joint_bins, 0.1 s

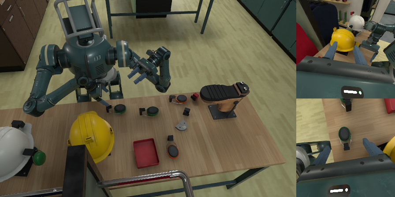R joints 75 14 -70 128 -103 83 19, 266 86 169, 1 51 -86, 100 0 1, 102. L joints 41 45 27 127 -70 97 -11, 340 247 393, 47 -82 -32, -88 -43 -19, 50. Torso joints 317. Base. Camera 1004 187 1087, -60 13 -79, 16 99 4

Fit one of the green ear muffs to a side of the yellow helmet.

126 118 117 118 121 129 129 236 128 128 128 128 128 128 128 117 128 128 128 128
